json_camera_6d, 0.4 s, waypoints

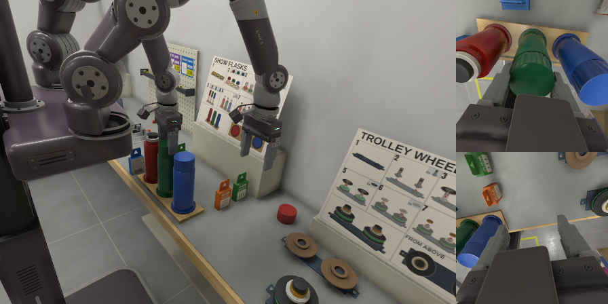R 78 18 695, -11 88 46, 65 41 -64, 78. L -205 -20 849, -11 88 46, 61 42 -67, 63. Base. Camera 598, 10 -88 -46
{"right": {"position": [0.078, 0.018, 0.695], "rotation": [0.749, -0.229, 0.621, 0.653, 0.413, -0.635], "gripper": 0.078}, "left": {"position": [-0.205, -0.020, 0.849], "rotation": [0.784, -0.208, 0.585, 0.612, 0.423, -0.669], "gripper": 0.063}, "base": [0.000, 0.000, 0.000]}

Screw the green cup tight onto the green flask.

{"right": {"position": [0.079, 0.018, 0.695], "rotation": [0.749, -0.227, 0.622, 0.653, 0.413, -0.635], "gripper": 0.078}, "left": {"position": [-0.207, -0.012, 0.854], "rotation": [0.965, 0.208, -0.158, -0.235, 0.426, -0.873], "gripper": 0.052}, "base": [0.000, 0.000, 0.000]}
